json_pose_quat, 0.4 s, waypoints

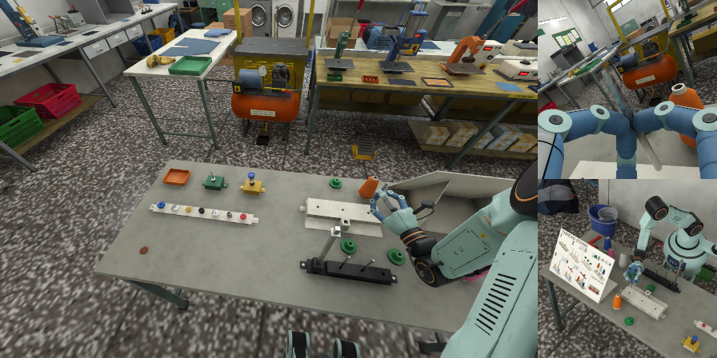R 502 -78 952, 92 39 -2, 20 -50 -85, 3, tips 0 -7 133, 12 8 133, -7 3 133. Base. Camera 52 222 1483, 65 10 -76, 15 -99 0
{"arm": {"position": [0.502, -0.078, 0.952], "rotation": [0.455, -0.680, 0.212, -0.534], "gripper": 0.003, "thumb": [0.000, -0.007, 0.133], "index": [0.012, 0.008, 0.133], "middle": [-0.007, 0.003, 0.133]}, "base": [0.000, 0.000, 0.000]}

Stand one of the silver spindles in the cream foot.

{"arm": {"position": [0.503, -0.085, 0.914], "rotation": [0.438, -0.675, 0.208, -0.556], "gripper": 0.000, "thumb": [0.000, -0.002, 0.129], "index": [0.005, 0.003, 0.128], "middle": [-0.001, 0.001, 0.128]}}
